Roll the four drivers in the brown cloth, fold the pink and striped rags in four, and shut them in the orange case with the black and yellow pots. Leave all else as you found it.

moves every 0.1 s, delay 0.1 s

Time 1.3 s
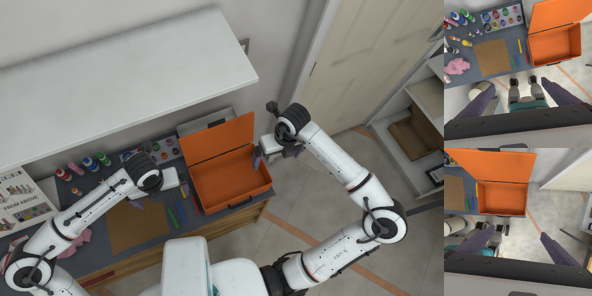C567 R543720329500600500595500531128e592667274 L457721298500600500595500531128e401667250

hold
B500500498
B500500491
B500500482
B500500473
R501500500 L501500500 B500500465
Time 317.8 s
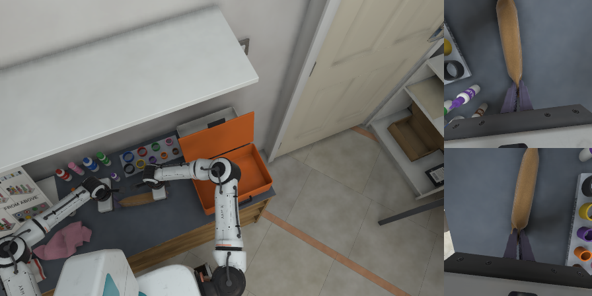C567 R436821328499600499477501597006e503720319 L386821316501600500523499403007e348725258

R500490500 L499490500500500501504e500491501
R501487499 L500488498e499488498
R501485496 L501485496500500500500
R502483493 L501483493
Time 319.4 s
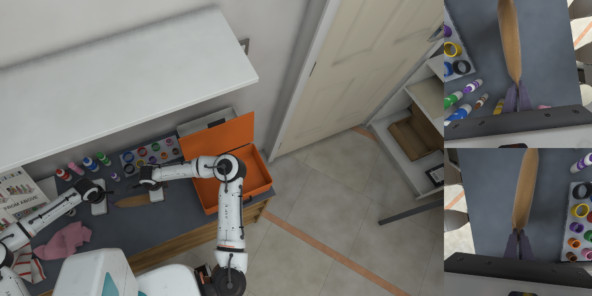C567 R438805322500600500477500597006e507710318 L387805310501600500523500403006e343715254

R503470485 L503470485e495480491
R504470484e508480494 L503470484
R504470484 L503470484
R503471485 L503471485
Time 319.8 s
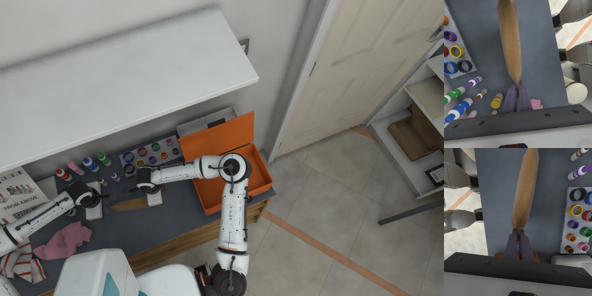C567 R439792316500600500477500597006e511703316 L388792304501600501523500403006e340707249

R503478488 L502477488
R502485492 L502484492
R501492497 L501493496
hold
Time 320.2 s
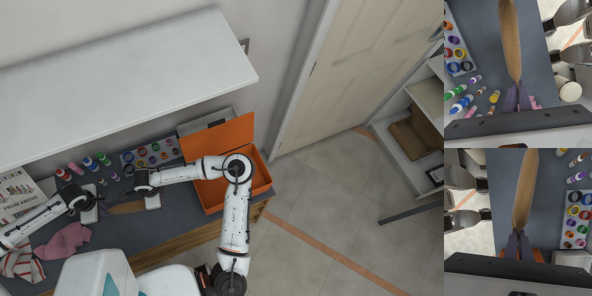C567 R440783311500600500477500597006e513697315 L389783299501600500523500403006e338702246

L500500500
hold
R500500499
hold
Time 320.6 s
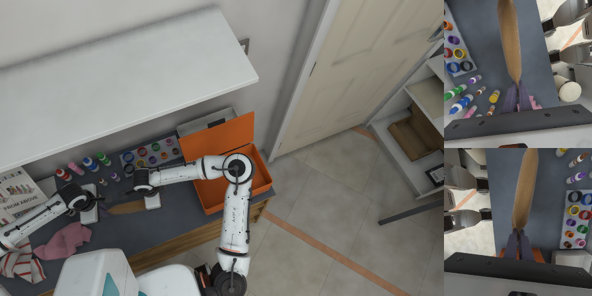C567 R440783311500600500477500597006e513697314 L389783299501600500523500403006e338702245

B500500499
B500500498
B500500497
B500500497
B500500497
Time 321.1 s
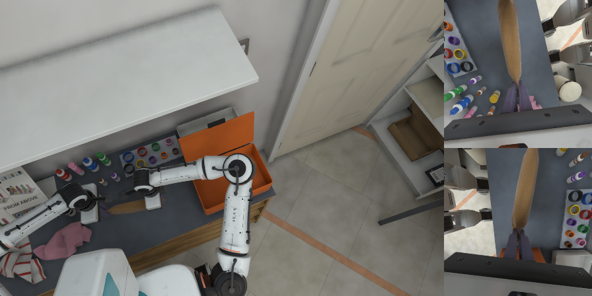C567 R441783311500600500477500597006e514697314 L390783299501600500522500403006e338702246

B500500496
B500500495
B500500494
B500500494
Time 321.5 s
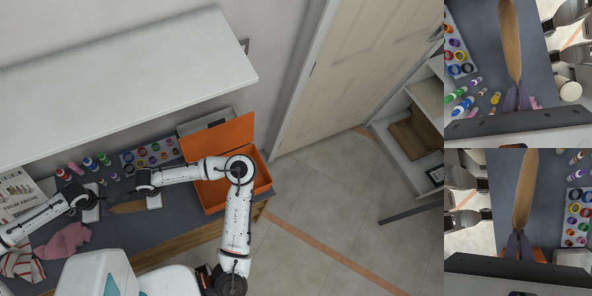C567 R442783311500600500478500598006e515697313 L391783300501600500521500402006e339702247

B500500493
B500500493
B500500493
B500500492
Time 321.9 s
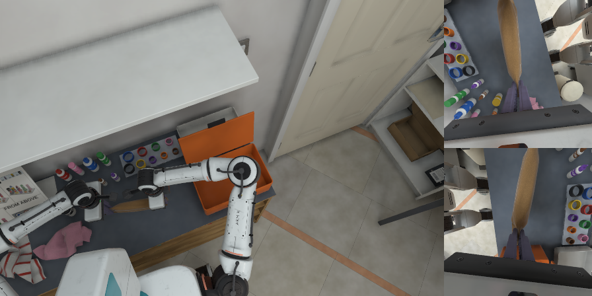C567 R444783312500600500480500598006e517697312 L393783302501600500519500402006e340702250

B500500491
B500500491
B500500492
B500500492
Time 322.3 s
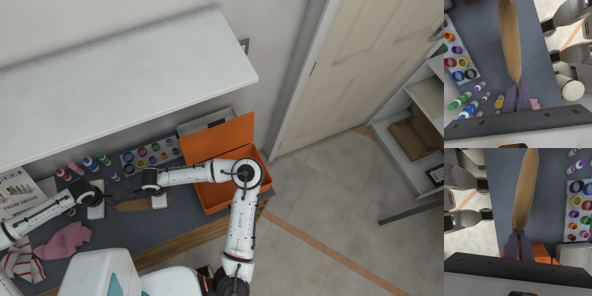C567 R447783312500600500483500599006e520697311 L395783303501600500517500401006e341702253

B500500491
B500500491
B500500491
B500500491
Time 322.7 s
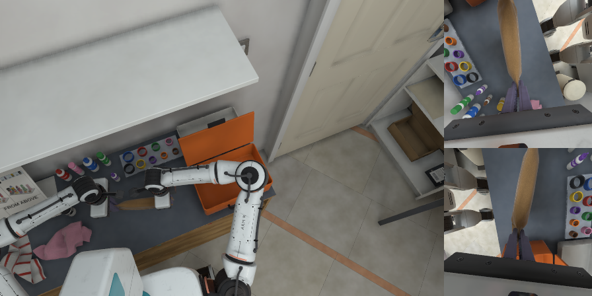C567 R450783312500600500486500599006e522697309 L398783305501600500514500401006e342702256

B500500491
B500500492
B500500492
B500500492
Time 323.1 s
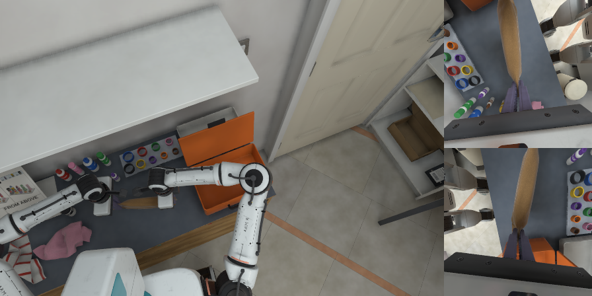C567 R452783312500600500488500599006e525697307 L401783306501600500512500401006e343702259

B500500493
B500500493
B500500493
B500500494
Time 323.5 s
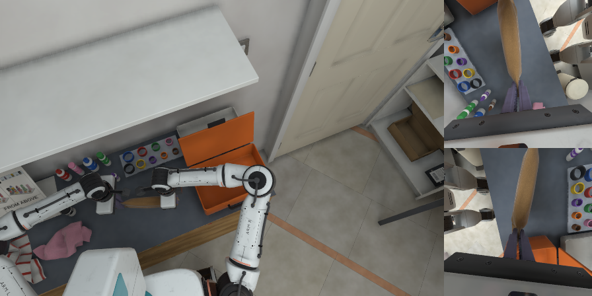C567 R455783312500600500490500600006e527697305 L403783307501600500509500400006e345702261

B500500495
B500500495
B500500495
B500500496
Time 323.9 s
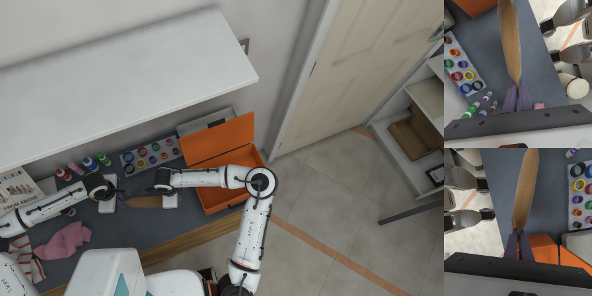C567 R457783312500600500492500600006e529697304 L405783308501600500508500400006e346702263

B500500497
hold
B500500499
hold
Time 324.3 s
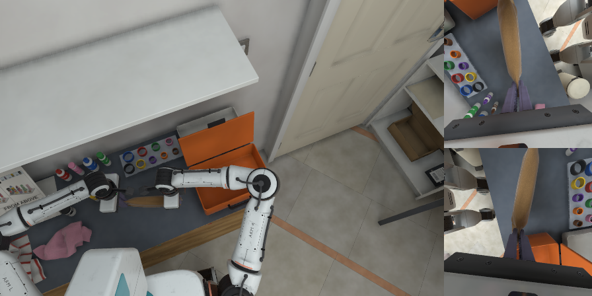C567 R458783312500600500493500600006e530697303 L406783309501600500507500400006e346702264

B500500499
hold
B500500499
B500500498
B500500497
B500500497
B500500496
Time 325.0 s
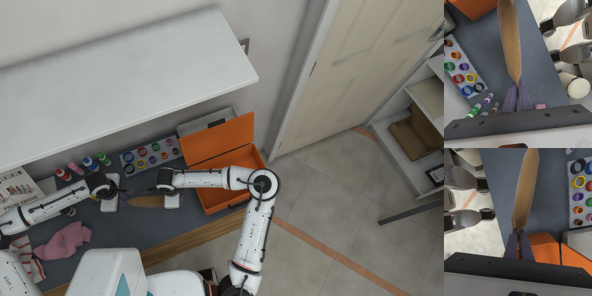C567 R458783312500600500494500600006e531697303 L406783309501600500506500400006e347702265

B500500495
B500500495
B500500495
B500500494
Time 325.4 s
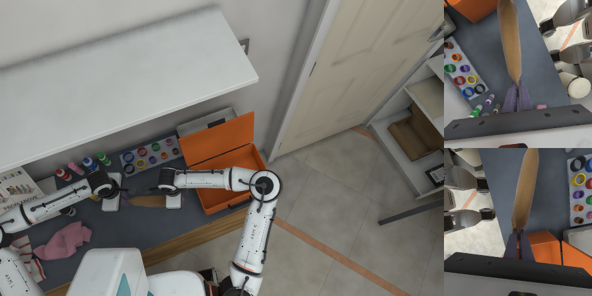C567 R460783312500600500495500600006e532697302 L408783310501600500505500400006e347702266

B500500493
B500500492
B500500492
B500500492
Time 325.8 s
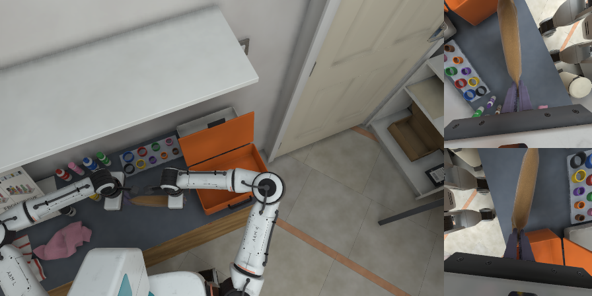C567 R462783312500600500497500600006e534697300 L410783310501600500503500400006e349702268

B500500492
B500500492
B500500492
B500500491
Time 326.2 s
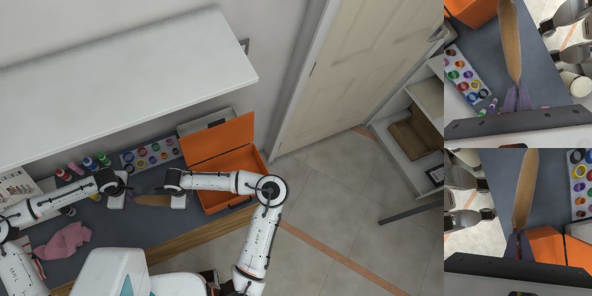C567 R464783312500600500500500600006e536697298 L412783312501600500500500400006e350702271

B500500491
B500500491
B500500491
B500500491
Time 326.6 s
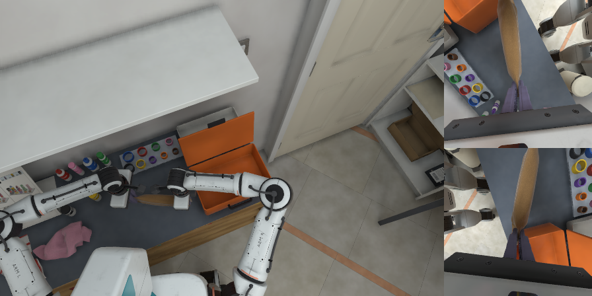C567 R467783311500600500502500600006e538697296 L415783313501600500498500400006e352702274

B500500492
B500500492
B500500492
B500500492
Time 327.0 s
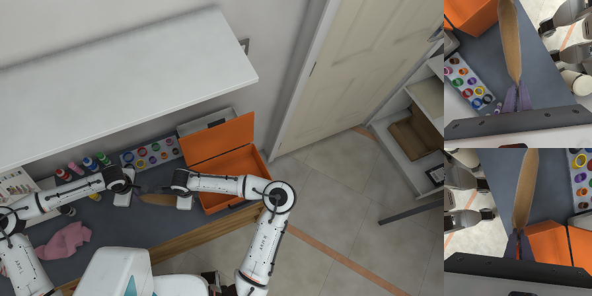C567 R470783311500600500505500600006e541697294 L418783314501600500495500400006e354702276

B500500492
B500500493
B500500494
B500500494
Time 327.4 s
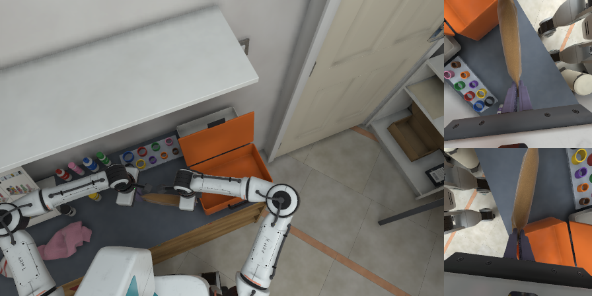C567 R472783310500600500507500600006e543697292 L420783314501600500493500400006e355702279

B500500494
B500500495
B500500496
B500500497
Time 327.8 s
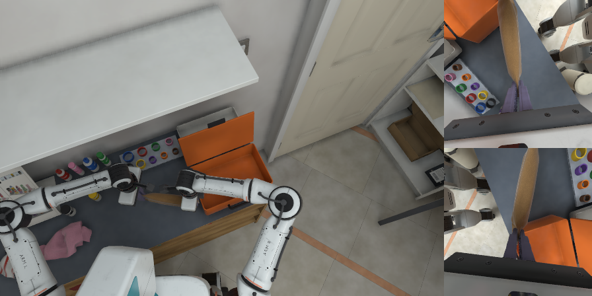C567 R474783310500600500509500600006e544697290 L422783315501600500491500400006e357702280

B500500497
hold
B500500498
hold
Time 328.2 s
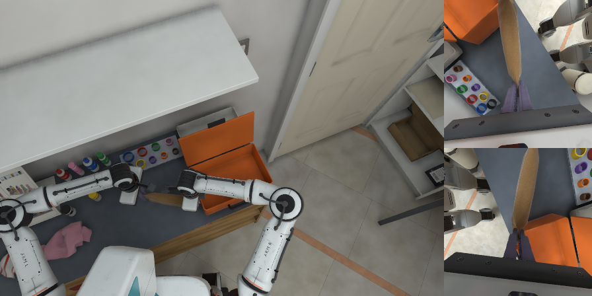C567 R475783310500600500510500600006e545697289 L423783315501600500490500400006e357702281

hold
B500500499
B500500497
B500500495
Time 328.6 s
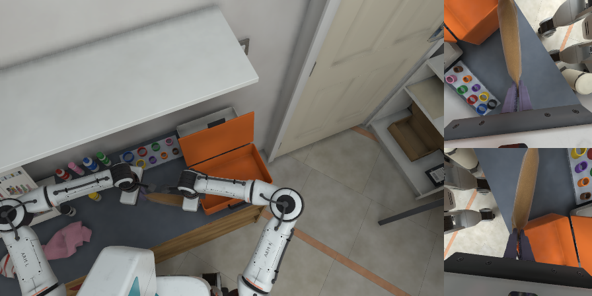C567 R475783310500600500510500599006e545697289 L424783315501600500490500401006e357702282

B500500493
B500500492
B500500492
B500500493
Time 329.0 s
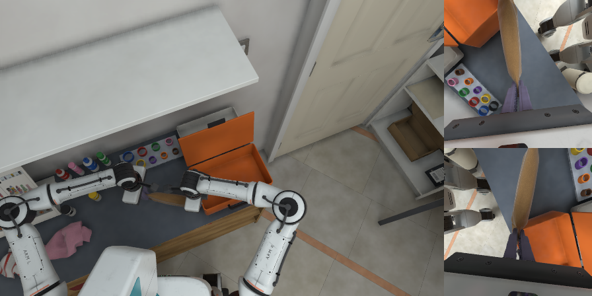C567 R478783309500600500512500599006e547697287 L426783316501600500488500401006e359702283

B500500493
B500500494
B500500495
hold
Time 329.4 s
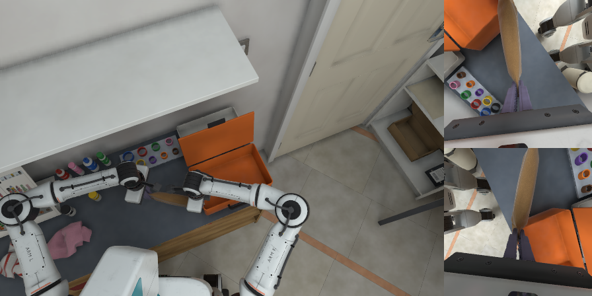C567 R480783309500600500514500599006e548697285 L428783317501600500486500401006e361702285

B500500499
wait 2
R508500504500498500500 L507500499500497500500
R516500509500495500500 L516500498500494500500
R525500514500492500500 L525500496500492500500
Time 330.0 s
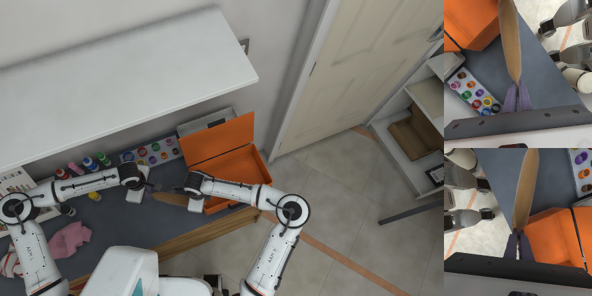C567 R481783310500600500513500599006e550698284 L429783317501600500487500401006e362702286

R531500517500490500500 L530499496500490500500
R534500518500489500500 L533499497500489500500
R534500518500489500500e517504489 L534500498500489500500e531496507
R533500518500489500500 L534500499500489500500e532496506
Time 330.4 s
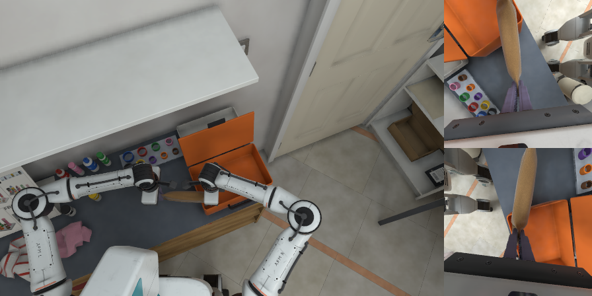C567 R493783317500600500499500600006e558701281 L442783315500600500502500400006e372702290

R533499518501489499500 L534499500501489500500e532498505
R535500518501489499500 L535500500501490500500e533500504
R536500519500490500500 L537500502500491500500e536502503
R539500521500492500500 L542500504500492499500e541505502
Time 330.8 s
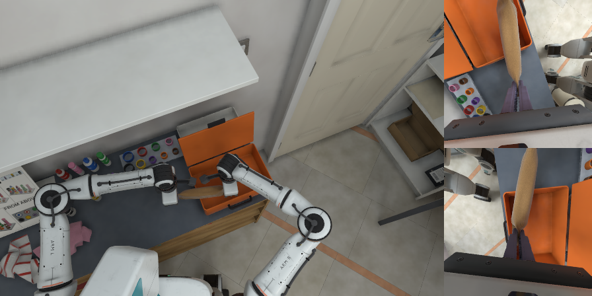C567 R508783325500600500483500599006e564703276 L457783315500600500518500402006e387701293

R542501522500492499500 L546501506500492499500e544506499
R542501522500492499500 L547501506501492500500
R540501521501492500500 L544502506501493500500
R533501517501493500500 L537502505501493499500
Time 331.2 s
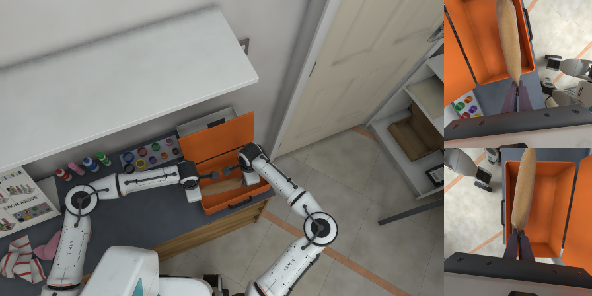C567 R525783334500600499471501596006e568706274 L476783318500600499530500405006e407703293

R525502513501493499500 L528502504500493499500
R513504507500494499500 L516504502500495500500
R505507503 L506507500501497500500
R500512501501499500500 L501513499
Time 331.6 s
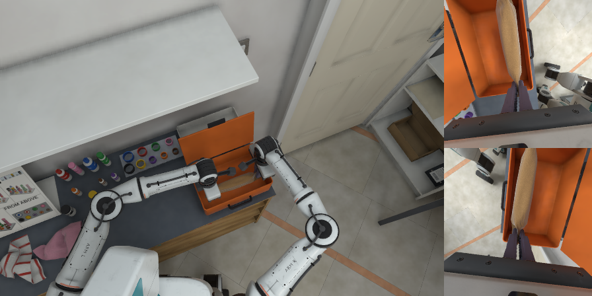C567 R537785340500600500462500592006e569708273 L489784319500600499538499408006e420708290

R500517500 L500518499
R501523498e500506502 L500523499e501509501
R501526498e499506502 L500526499e502510501
R500522498 L500522499
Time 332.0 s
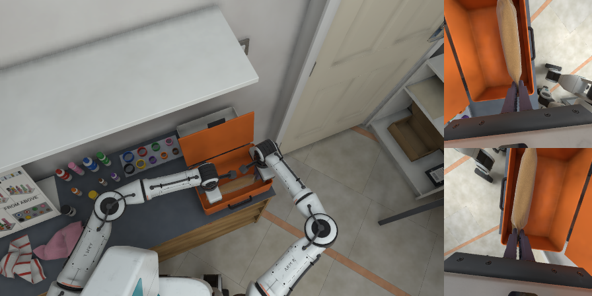C567 R537792340500600500461500592006e569711274 L489792319500600500539500408006e421711291

R500516498 L500515499
R500507499 L500507500
hold
L500500500
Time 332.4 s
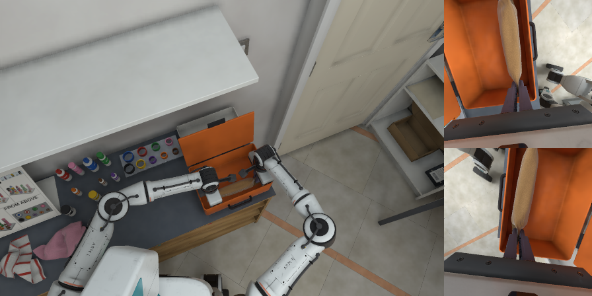C567 R537799339500600501461500592006e570713274 L489799319500600500539500408006e421715291

R500500500
R501500500499499500500
hold
hold
hold
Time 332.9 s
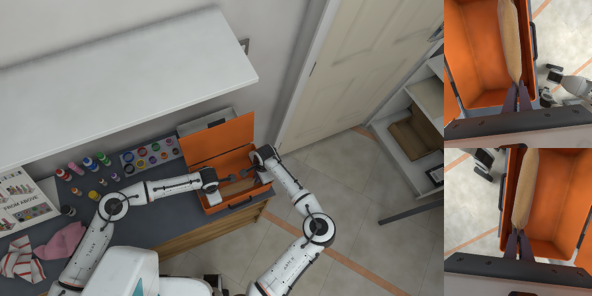C567 R537799339500600500460500592006e569713274 L489799319500600500539500408006e421715291

hold
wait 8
Le496514503
Le493523504
Re500500500 Le495525503
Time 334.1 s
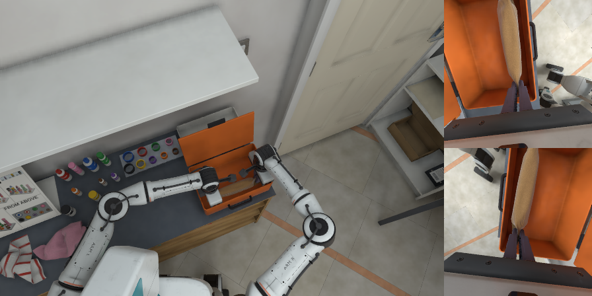C567 R537799339500600500460500592006e569713274 L489799319500600500539500408006e421717291

Le497524501
Le499523500
R500501500 L500501500e498525498
R500507500 L500507499
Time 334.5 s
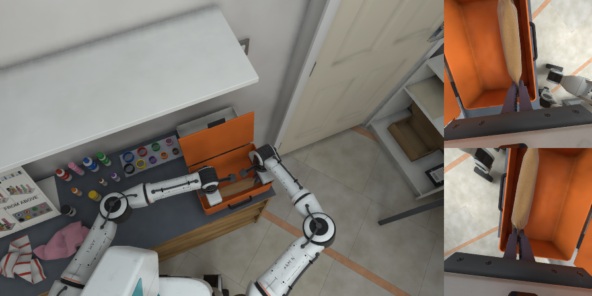C567 R537799339500600500460500592006e569713274 L489799319500600500539500408006e419728292

R500514499 L500515498
R501522498 L501522498
R501526498 L501526498
R501525498 L501525498
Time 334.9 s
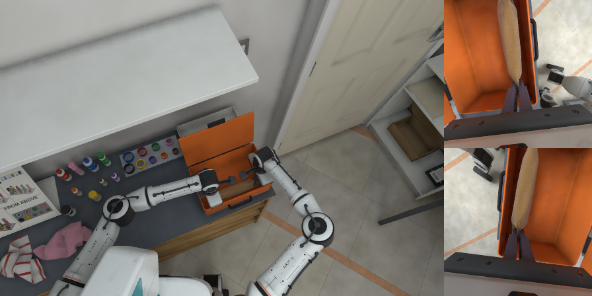C567 R537805339500600500460500592006e569716275 L489805318500600500539500408006e419735291

R501521498 L501522498
R501518499 L500518499
R500515500 L500515500
R500512501 L500512501
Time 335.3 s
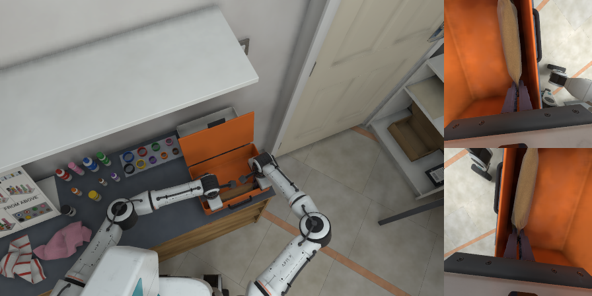C567 R538815338500600500460500592006e569720276 L490815317500600500539500408006e420740290

R500509501e497502503 L500510501
R499506501e497500503 L499507501
R499503501
L499501501
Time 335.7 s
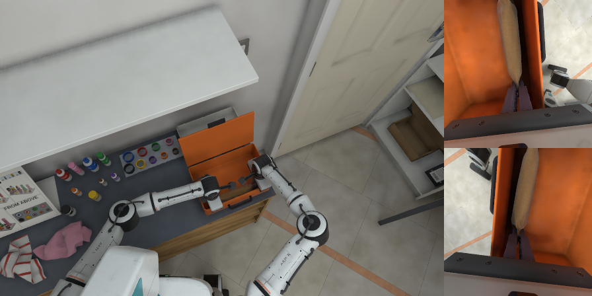C567 R537819339500600500460500592006e567722277 L490819318500600500539500408006e421742289

hold
hold
R500500502500500500513 L499501502500499500513
R499500503 L499501503
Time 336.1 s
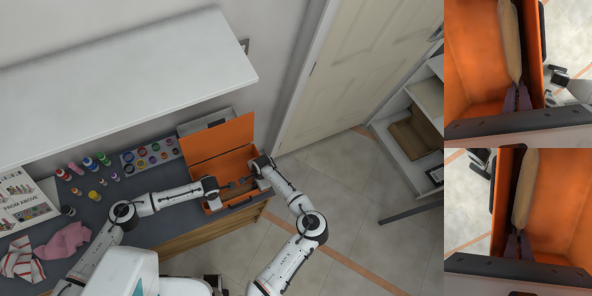C567 R537820339500600500460500592006e567722277 L490819318500600500539500408006e421742289

L499501502500500500500
R500500501500500500515 L500500500500501500503
R500499500
R500498500 L500497500
